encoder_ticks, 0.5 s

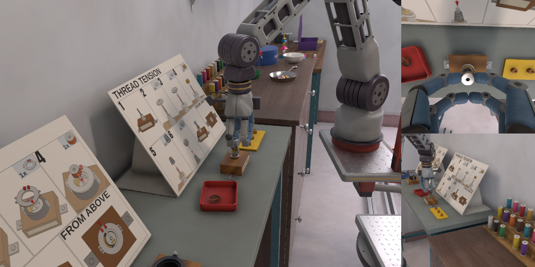R joints -39 21 101 0 59 140, 728 329 74, -1 0 -100, -20 -98 0, 17, tips 19 -16 131, 18 16 131, -18 8 127, -18 -7 127. Torso joints 276. Base. Camera 729 1150 484, 12 -90 -41, -99 -10 -7
1609,2285,3197,2048,2714,3644,17,19,-16,131,18,16,131,-18,8,127,-18,-7,127,276,0,0,2048

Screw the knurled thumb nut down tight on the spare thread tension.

1605,2296,3181,2049,2720,3955,2,18,-11,128,19,8,127,-18,9,128,-18,-8,128,276,0,0,2048
